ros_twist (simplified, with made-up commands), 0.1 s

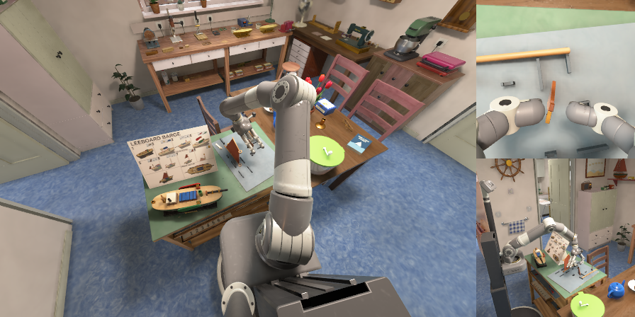R 680 -70 119, 3 -44 -90, -98 -19 6, 20, tips 0 -23 158, 30 124 157, 0 21 160, -30 121 160. Camera 11 142 870, 56 -11 -82, -20 -98 0

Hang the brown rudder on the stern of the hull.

twist: {linear: {x: 0.001, y: 0.004, z: -0.025}, angular: {x: 0.06, y: 0.03, z: -0.44}}
gripper: {position: 0.020}
thumb: {thumb_x: 0.000, thumb_y: 0.000, thumb_z: 0.000}
index: {index_x: 0.000, index_y: 0.000, index_z: 0.000}
middle: {middle_x: 0.000, middle_y: 0.000, middle_z: 0.000}
ring: {ring_x: 0.000, ring_y: 0.000, ring_z: 0.000}
